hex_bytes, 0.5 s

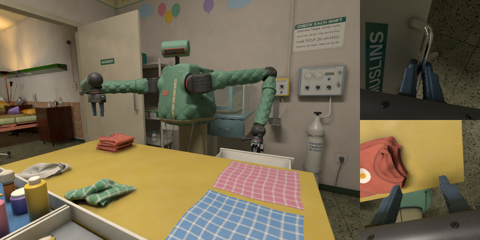R -505 130 1112, 0 100 0, -87 0 50, 59. L 431 423 1031, -33 76 -56, 38 65 66, 10. Base. Camera 1143, 0 16 99, 100 2 0

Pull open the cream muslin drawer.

80080080080080080076E80187779B800800800FFF800800800
